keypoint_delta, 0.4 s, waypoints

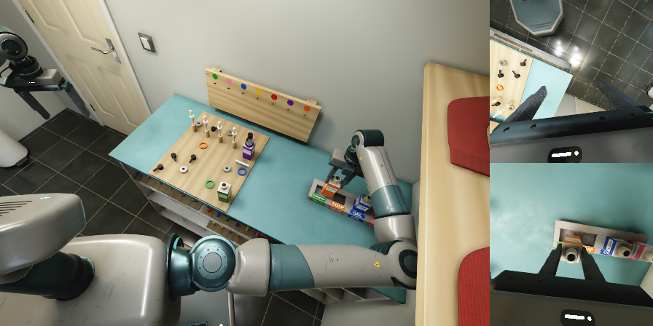R 389 752 430, -1 100 0, 90 1 -43, 45. L -635 586 602, 0 100 0, -99 0 -11, 128. Base. Camera 894, 3 82 57, 100 -4 0

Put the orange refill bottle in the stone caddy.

R559517480509500500497499502 L500501500 B500500500
